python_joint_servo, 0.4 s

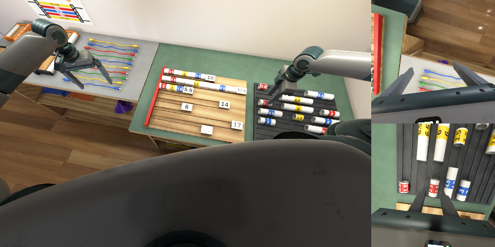R joints 53 82 -83 109 74 -64 -37, 424 -536 879, 0 0 -100, -92 39 0, 42. L joints 62 44 -66 88 70 -92 39, 648 328 947, 0 0 -100, 0 100 0, 128. Torso joints 833. Base. Head -12 68. Camera 111 -13 1533, 37 -8 -93, -21 -98 0
right.servo_j([0.926, 1.429, -1.451, 1.901, 1.295, -1.110, -0.642])
right.gripper.move(0.042)
left.servo_j([1.080, 0.775, -1.158, 1.538, 1.225, -1.610, 0.685])
left.gripper.move(0.128)
torso.move(0.833)
base.move(0.000, 0.000, 0.000)
head.move(-0.210, 1.179)

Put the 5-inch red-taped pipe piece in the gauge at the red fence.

right.servo_j([0.869, 1.386, -1.476, 1.845, 1.254, -1.037, -0.633])
head.move(-0.207, 1.179)
